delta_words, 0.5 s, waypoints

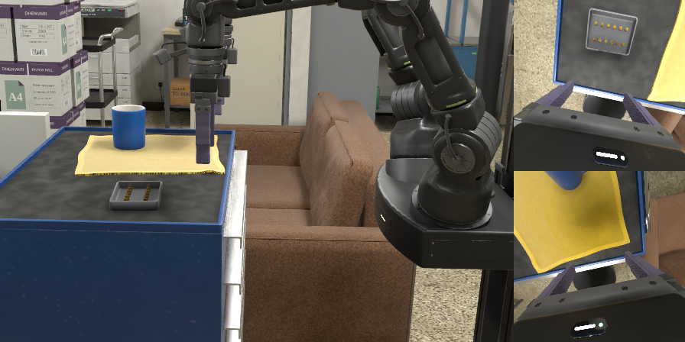R -86 348 1654, 0 100 0, 0 0 100, 110. L -88 348 1257, 0 100 0, 0 0 100, 110. Camera 563, 1 30 95, 100 -2 0

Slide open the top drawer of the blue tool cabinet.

L right 10 down 11 near 5 tipaway 4 ccw 1 close 8
